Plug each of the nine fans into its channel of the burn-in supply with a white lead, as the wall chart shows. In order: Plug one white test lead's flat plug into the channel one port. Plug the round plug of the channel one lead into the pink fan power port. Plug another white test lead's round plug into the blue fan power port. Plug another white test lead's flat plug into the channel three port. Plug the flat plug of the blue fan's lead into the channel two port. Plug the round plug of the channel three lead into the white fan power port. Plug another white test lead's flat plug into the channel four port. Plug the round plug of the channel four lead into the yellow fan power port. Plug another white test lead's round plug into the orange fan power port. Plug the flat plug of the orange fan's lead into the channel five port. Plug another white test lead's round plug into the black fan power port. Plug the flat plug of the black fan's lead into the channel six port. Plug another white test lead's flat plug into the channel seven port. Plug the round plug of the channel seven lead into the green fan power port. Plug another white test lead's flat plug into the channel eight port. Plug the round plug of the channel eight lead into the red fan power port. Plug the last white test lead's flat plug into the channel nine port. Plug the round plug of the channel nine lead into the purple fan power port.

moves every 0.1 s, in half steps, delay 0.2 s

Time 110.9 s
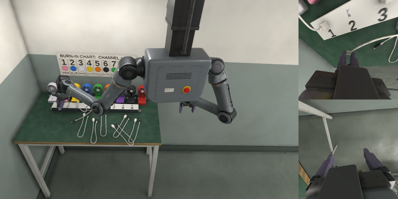C540 R593784561500600500599500514094e638727495 L353767539477594476587508452015e437726501

L504496509516472498500
L504496509516472498500
L504496509518472499500
L506498507518472497500
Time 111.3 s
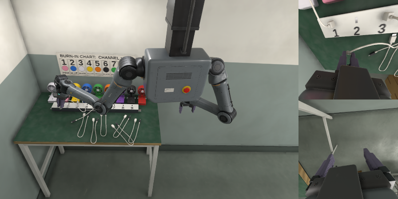C540 R593784561500600500599500514094e638727495 L355766541484597485596512473015e440728506

L506498507518474497500
L504496507518474497500
L504498509518472497500
L504498509518472497500
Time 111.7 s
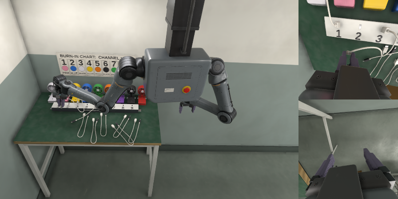C540 R593784561500600500599500514094e638727495 L356765543487599496599513496015e443729510

L504498509518472497500
L504498509518472497500
L504498509518472499500
L504498509518472497500
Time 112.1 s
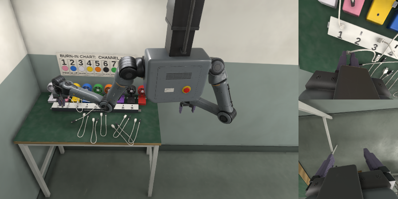C540 R593784561500600500599500514094e638727495 L357765545489599507598509519015e446730515

L505498511518472497500
L505498511518472497500
L505498511516472498500
L505498511513472503500
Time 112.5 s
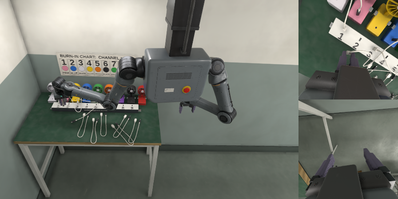C540 R593784561500600500599500514094e638727495 L358764547488597519591503541015e451730520

L505500511510470506500
L507500511508468506500
L509502510506468507500
L509502510504468507500
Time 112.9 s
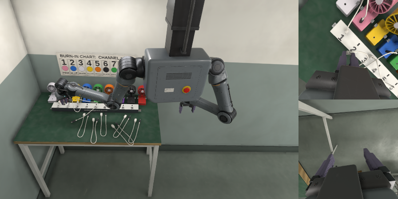C540 R593784561500600500599500514094e638727495 L359764550480595525579500561015e456731522

L511502510504468507500
L509502512504468509500
L512504514504470509500
L512504514506470507500
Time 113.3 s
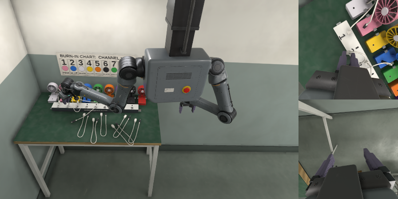C540 R593784561500600500599500514094e638727495 L361764552469593522561502579015e462734516

L510504514506468507500
L508504515504468509500
L508506515504468507500
L506506517506468507500
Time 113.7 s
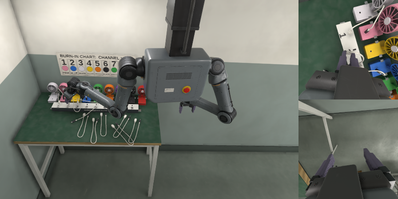C540 R593784561500600500599500514094e638727495 L364765555459590516540502592015e464736507

L505508519506470507500
L501510520504470507500
L499514521503468505500
L492518518501474504500
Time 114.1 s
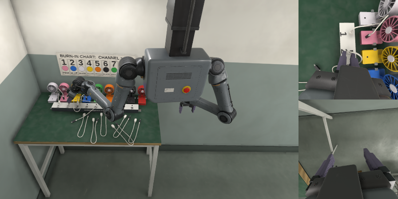C540 R593784561500600500599500514094e638727495 L365767559451587509519500598015e458735498

L488522518500482502500
L490514511
L497504503500498500500
L500500500
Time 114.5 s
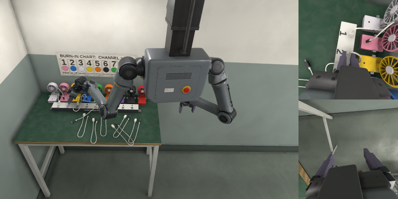C540 R593784561500600500599500514094e638727495 L363771563448585500499499600015e449732498

hold
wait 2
L500502500
L502506501
L502508501
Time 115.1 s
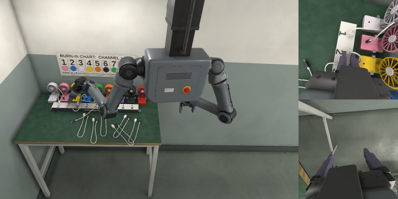C540 R593784561500600500599500514094e638727495 L363771563448585500498499600015e449732499

L502506501
L502506500
L500506500
L502508500
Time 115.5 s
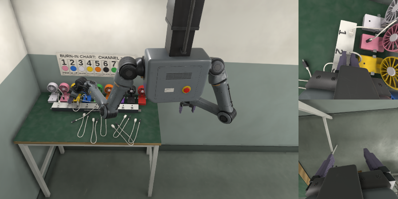C540 R593784561500600500599500514094e638727495 L363773564447585500498499600015e449732499

L502508500
hold
hold
L500508500
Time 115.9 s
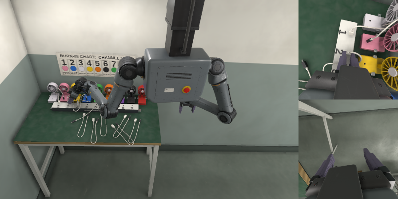C540 R593784561500600500599500514094e638727495 L363774563447585500498499600015e450732499

L500512500
L500512500
L500514500
L500516500
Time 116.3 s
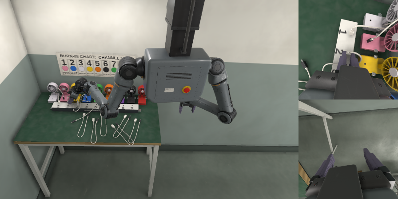C540 R593785561500600500599500514094e638727495 L363774563447585500498499600015e450733499

L500516502
hold
hold
hold
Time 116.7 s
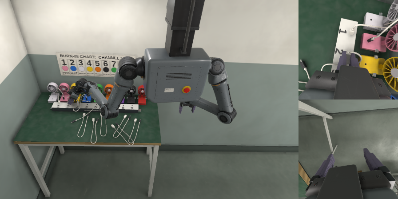C540 R593785560500600500599500514094e638727495 L363775563447585499498499600015e451733500

L500508500
L500504500
L500500500
L500498502
L500496502
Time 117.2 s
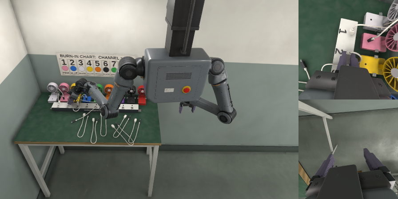C540 R593785561500600500599500514094e638727495 L363775563447585500498499600015e451733499

hold
hold
L500496502500500500514
L500496502500500500510
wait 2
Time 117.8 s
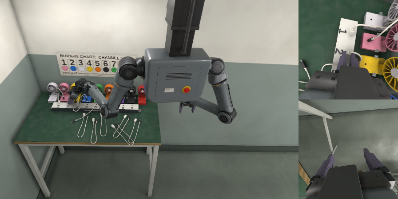C540 R593784561500600500599500514094e638727495 L363775563448585499498500600015e450733500

hold
hold
hold
hold
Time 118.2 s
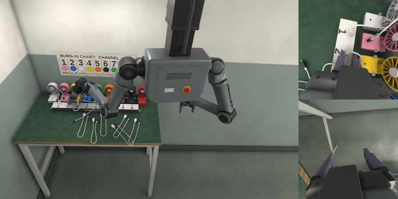C540 R593784561500600500599500514094e638727495 L363775564448585500498499600025e450733500

hold
L506476499
L513446501
L517420502
L523408500
L522426498498502500500
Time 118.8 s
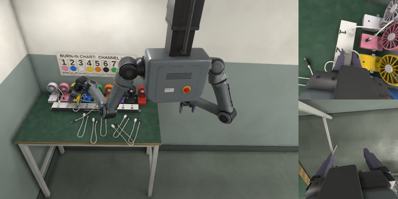C540 R593784561500600500599500514094e638727495 L365769564448585500498499600025e447731497

L516456498494506500500
L512482497487514499500
L509494494482520501500
L505500488478522502500
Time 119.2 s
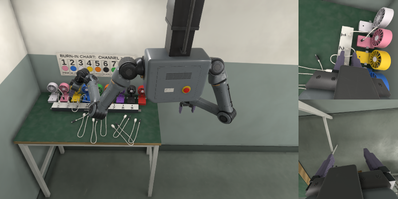C540 R593785561500600500599500514094e638727495 L369754563447585499500500600025e434724489

L503500487478524502500
L505500486480524501500
L504500484480524503500
L503500481478524503500
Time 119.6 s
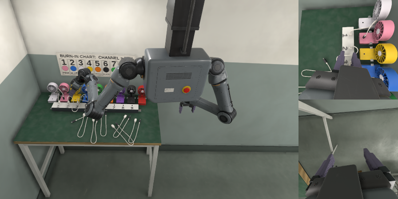C540 R593784561500600500599500514094e638727495 L371753561446584495517517597025e431721485

L503500481478524502500
L501500481478524502500
L501500481480524501500
L503500481480524501500
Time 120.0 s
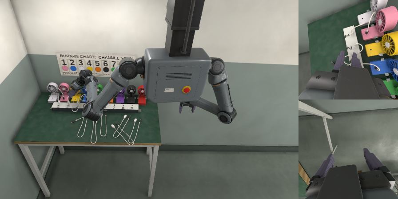C540 R593784561500600500599500514094e638727495 L371753558443582492532531589025e429718480

L504500483478524502500
L502500483478522502500
L502500485478522502500
L504502484477522500500
